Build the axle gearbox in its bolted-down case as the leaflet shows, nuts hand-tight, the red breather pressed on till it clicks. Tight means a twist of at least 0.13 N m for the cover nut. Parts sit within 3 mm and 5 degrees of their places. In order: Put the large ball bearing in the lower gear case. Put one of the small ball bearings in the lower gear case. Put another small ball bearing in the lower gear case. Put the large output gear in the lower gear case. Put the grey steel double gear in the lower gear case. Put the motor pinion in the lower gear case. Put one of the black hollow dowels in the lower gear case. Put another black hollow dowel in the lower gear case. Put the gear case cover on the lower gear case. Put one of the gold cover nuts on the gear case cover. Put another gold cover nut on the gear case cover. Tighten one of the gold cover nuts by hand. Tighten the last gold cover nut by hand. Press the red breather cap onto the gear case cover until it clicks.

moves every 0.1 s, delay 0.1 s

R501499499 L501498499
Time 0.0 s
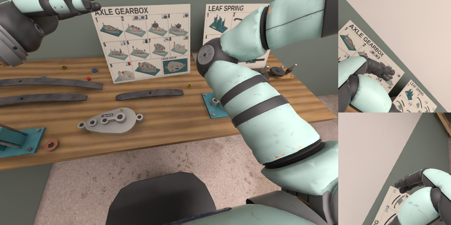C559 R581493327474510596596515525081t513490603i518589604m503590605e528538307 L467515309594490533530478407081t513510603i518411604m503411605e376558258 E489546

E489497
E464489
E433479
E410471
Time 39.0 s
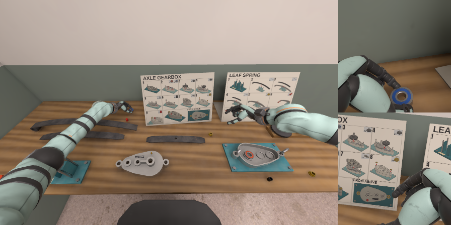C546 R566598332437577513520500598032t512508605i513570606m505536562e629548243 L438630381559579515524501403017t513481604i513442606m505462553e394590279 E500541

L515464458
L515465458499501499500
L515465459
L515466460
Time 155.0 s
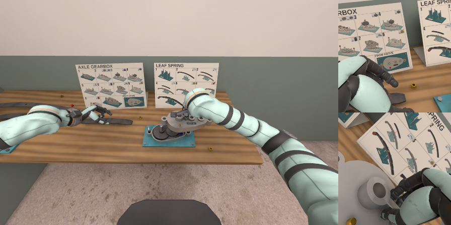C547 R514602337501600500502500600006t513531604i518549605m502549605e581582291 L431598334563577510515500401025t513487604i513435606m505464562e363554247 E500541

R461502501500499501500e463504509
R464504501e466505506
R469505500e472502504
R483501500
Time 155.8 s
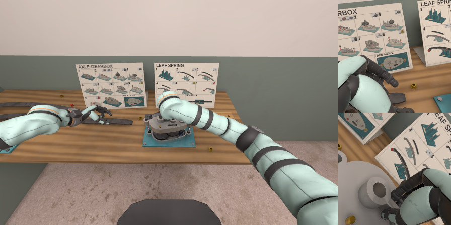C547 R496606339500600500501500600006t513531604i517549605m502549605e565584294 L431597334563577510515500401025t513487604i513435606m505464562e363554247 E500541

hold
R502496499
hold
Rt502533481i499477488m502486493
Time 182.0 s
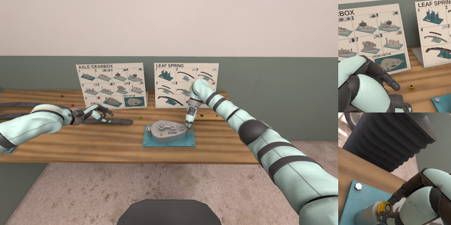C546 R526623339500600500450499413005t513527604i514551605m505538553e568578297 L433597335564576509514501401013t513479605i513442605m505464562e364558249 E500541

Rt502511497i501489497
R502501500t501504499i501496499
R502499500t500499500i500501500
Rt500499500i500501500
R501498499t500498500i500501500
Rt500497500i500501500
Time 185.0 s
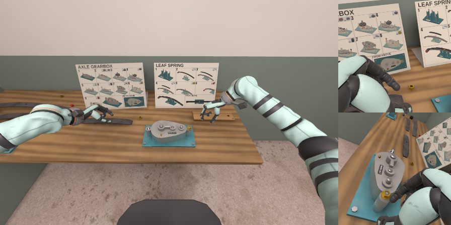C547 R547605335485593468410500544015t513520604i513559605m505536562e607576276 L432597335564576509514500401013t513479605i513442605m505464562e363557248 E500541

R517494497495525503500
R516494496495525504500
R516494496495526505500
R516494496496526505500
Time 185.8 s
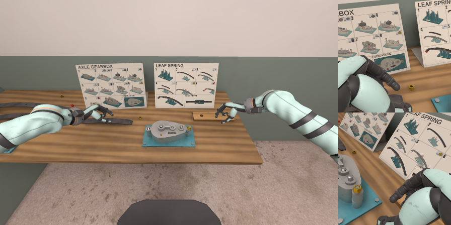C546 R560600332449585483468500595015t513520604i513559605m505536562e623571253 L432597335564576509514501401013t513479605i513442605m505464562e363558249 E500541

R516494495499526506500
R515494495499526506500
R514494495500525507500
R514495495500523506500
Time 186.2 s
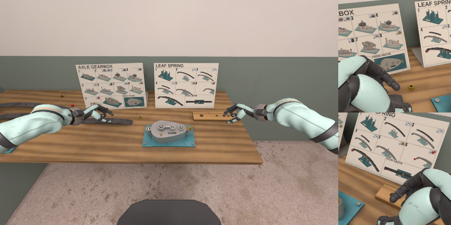C546 R566598331439579505508500600015t513520604i513559605m505536562e628565241 L432597335564576509514501401013t513479605i513442605m505464562e363558249 E500541

R508496496500515504500
hold
hold
hold
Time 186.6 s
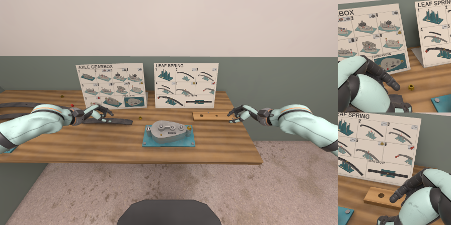C546 R568597331437577513521500598015t513520604i513559605m505536562e629564238 L432598335564577509514500401013t513479605i513442605m505464562e363558249 E500541

hold
B500504499
B500511497
B501518495
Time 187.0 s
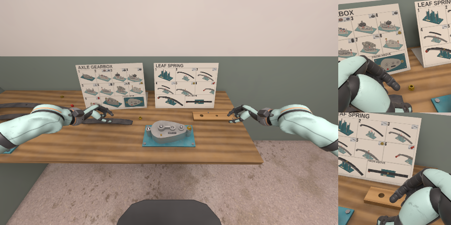C546 R568598331437576513521500598015t513520604i513559605m505536562e628563238 L432597335563577509514501401013t513479605i513442605m505464562e362558249 E500541

B502525493
B502533491
B502540489
B502545488
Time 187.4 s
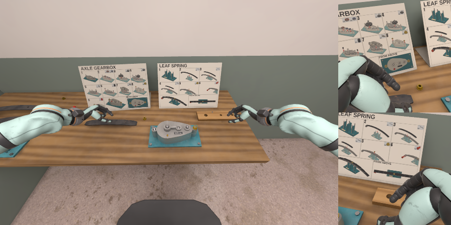C546 R567597331437577513521500598015t513520604i513559605m505536562e628564238 L432597335564577509514500401013t513479605i513442605m505464562e362558249 E500541

B502550487
B503556485
B504561483
B504564482
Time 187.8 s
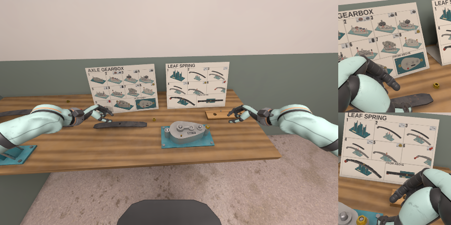C546 R568597331437577513521500598015t513520604i513559605m505536562e628564239 L432597336563577509514501401013t513479605i513442605m505464562e362558249 E500541

B504566482
B504569482
B504570481
B504570481
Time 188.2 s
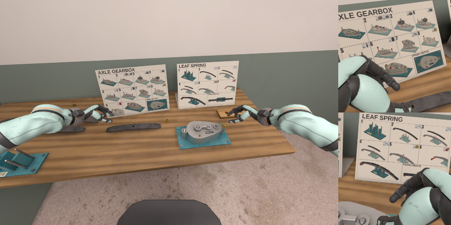C546 R568597331437577513521500598015t513520604i513559605m505536562e629564238 L432597335564577509514501401013t513479605i513442605m505464562e363558249 E500541

B504570481
B504568481
B504566482
B504563483
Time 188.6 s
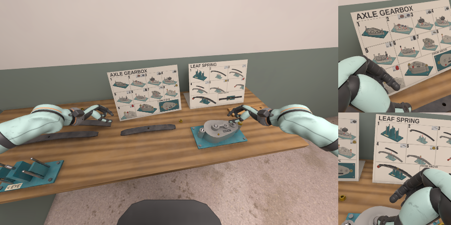C546 R568597331437577513521500598015t513520604i513559605m505536562e630564238 L433598335564576509514500401013t513479605i513442605m505464562e364558249 E500541

B504559484
B503555485
B502550487
B502544488
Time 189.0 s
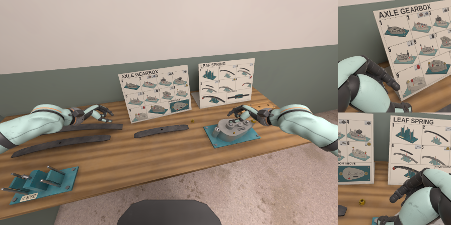C546 R568597331438577513521500598015t513520604i513559605m505536562e630564238 L433598335564576509514500401013t513479605i513442605m505464562e364558249 E500541

B502538490
B502531491
B502524493
B501517496
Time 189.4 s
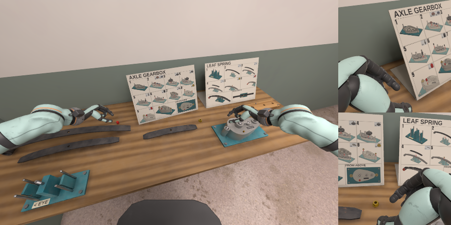C546 R569597331438577513521500598015t513520604i513559605m505536562e630564238 L433598335564576509514500401013t513479605i513442605m505464562e364558249 E500541

B500509498
hold
hold
hold
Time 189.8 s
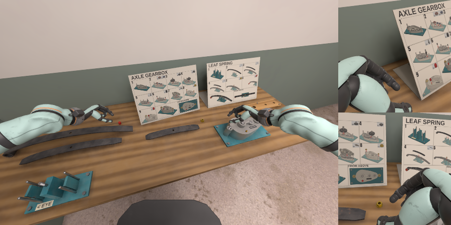C546 R568597331437577513521500598015t513520604i513559605m505536562e629563238 L433597335564577509514501401013t513479605i513442605m505464562e363558249 E500541

hold
hold
hold
hold
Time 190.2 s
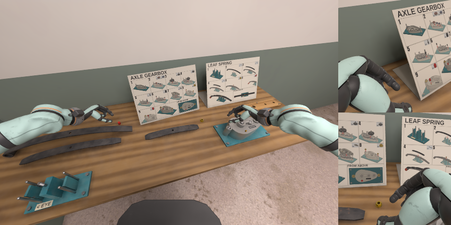C546 R568597331437577513521500598015t513520604i513559605m505536562e629564238 L432598335564577509514500401013t513479605i513442605m505464562e363558249 E500541

hold
hold
L486507511499497505500t500504500i500497500
L471515523498494511500
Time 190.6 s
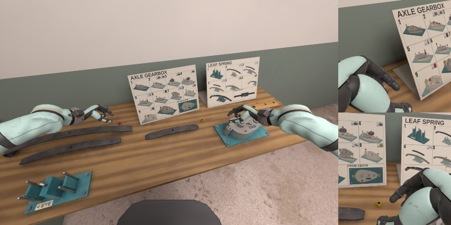C546 R568597331437577513521500598015t513520604i513559605m505536562e629564239 L430599338561579510516500401014t512479605i513442605m505464562e363559250 E500541

L462520531497493514500
L457523535496492516500
L455524537496491517500
L455524537495491517500
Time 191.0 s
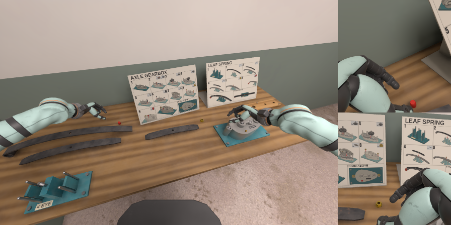C546 R568597331437577513521500598015t513520604i513559605m505536562e629564238 L412610353541591511526500404019t512483605i513439605m505464562e367564259 E500541

L455525537494491518500
L455525537494490518500
L456525536494490517500
L458524535494491516500
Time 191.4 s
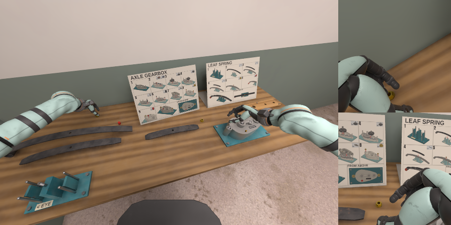C546 R568597331437577513521500598015t513520604i513559605m505536562e629563238 L392622370516598505539499408019t512483605i513439605m505464562e377570273 E500541

L464520531495493514500
L472515523496494511500
L484507512498496507500
L495500503
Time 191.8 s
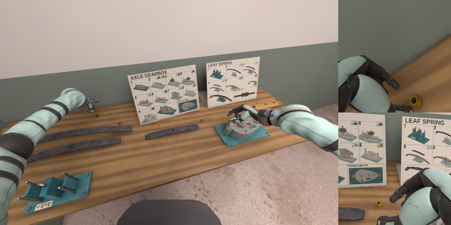C547 R568597330437577513521500598015t513520604i513559605m505536562e629563237 L379630380502600499547499412019t512483605i513439605m505464562e390573286 E500541

L499498499
hold
hold
hold
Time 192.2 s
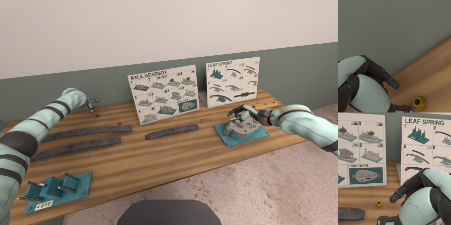C546 R568597330437577513521500598015t513520604i513559605m505536562e629563238 L379630381500600500547500412019t512483605i513439605m505464562e390573287 E500541

hold
L500498499
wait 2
L498508500500495501500t500498500
L497518501500491501500i500502500
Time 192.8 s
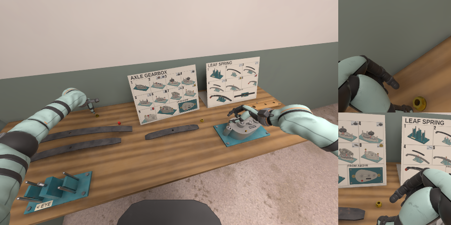C546 R568597330437577513521500598015t513520604i513559605m505536562e629563238 L379630381500600500548500412019t512483605i513439605m505464562e392573287 E500541

L499521501500493500500
L500520500500496500500i500501500
L500516499
L500511498
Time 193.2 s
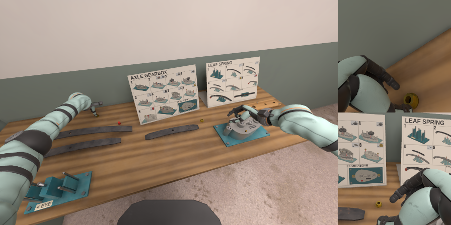C547 R568597330437577513521500598015t513520604i513559605m505536562e629563238 L378640381500600499556500417016t513481605i513441605m505464562e398577290 E500541

L500505498
hold
hold
hold
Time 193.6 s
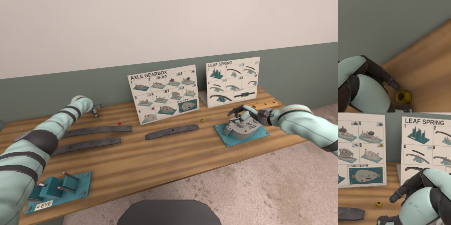C546 R568597330437577513521500598015t513520604i513559605m505536562e629563238 L378642382500600500556500417016t512481605i513440605m505464562e399577291 E500541

Lt500494500i500505500
hold
Lt500494500i500505500
Lt500494500i500505500
Lt500494500i500505500
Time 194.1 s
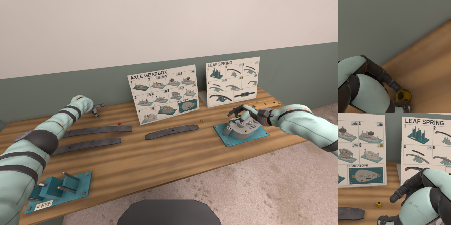C546 R568597330437577513521500598015t513520604i513559605m505536562e629563238 L378642382500600500556500417009t512476605i513445605m505464562e399577291 E500541

Lt500499500i500505500
Lt500497499i500502499
Lt501491497i501507497
Lt501485495i502512496m500500498
Lt502482494i503515495m500500497
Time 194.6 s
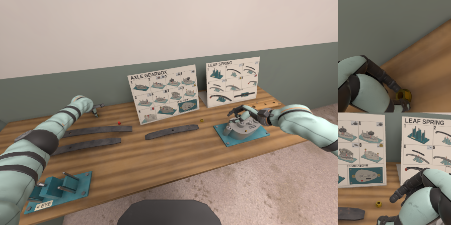C546 R568597330437577513521500598015t513520604i513559605m505536562e629563238 L378642382500600500556500417005t513473605i513448605m505464562e399577291 E500541

hold
Lt501484495m500500497
Lt502485495
Lm500500497
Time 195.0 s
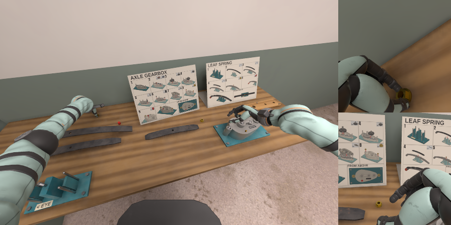C546 R568597331437577513521500598015t513520604i513559605m505536562e629563238 L378642382500600500556500417004t512472605i514448605m506463558e399577291 E500541

hold
L500495498
L501487498m500500498
L507477494501501500500
L517468485501502500500
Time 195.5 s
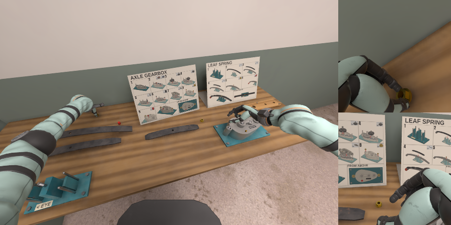C547 R568597330437577513521500598015t513520604i513559605m505536562e629563238 L379639381500600500556500417004t512472605i514448605m506463555e394576288 E500541

L526465475500502499500m500499498
L533468469499502499500e472488477
L538471468499503499500e478487481
L539473468499503499500e483488484
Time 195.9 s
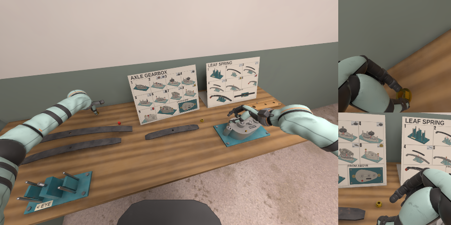C546 R568597330437577513521500598015t513520604i513559605m505536562e629563238 L391625370499600501553501415004t512472605i514448605m506462553e381572278 E500541

L539473467499503499500
L539473467
L539473467499502499500
L539473467499503499500t503485495
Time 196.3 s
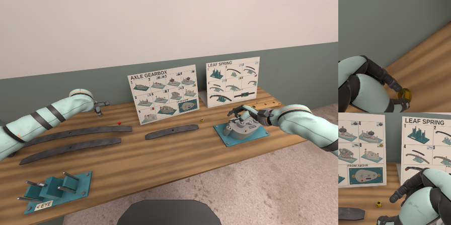C546 R568597331437577513521500598015t513520604i513559605m505536562e629563238 L408614356500600501550501413004t512472605i514448605m506462553e376567273 E500541

L538473467499503500500
L538473467498503500500
L536475469
L531478473499502499500
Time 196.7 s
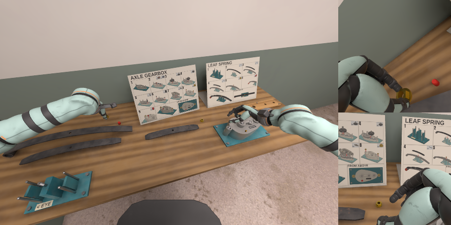C546 R568597331437577513521500598015t513520604i513559605m505536562e629563238 L424602341499600501546501411004t513472605i514448605m506462553e375562274 E500541

L522484481
L510492491
hold
hold
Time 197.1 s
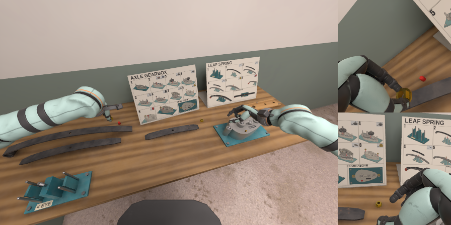C546 R568597331437577513521500598015t513520604i513559605m505536562e629563238 L431598335500600501545501411004t513472605i514448605m506462553e376559276 E500541

hold
L500498499 B500496501
B500489503
B499482505
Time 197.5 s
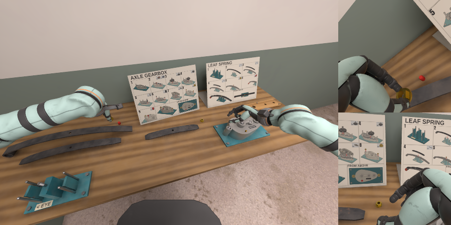C546 R568597331438577513521500598015t513520604i513559605m505536562e631563238 L432598335501600500545500411004t513472605i514448605m506462553e378559276 E500541

B499474507
B499466509
B499460511
B499454512
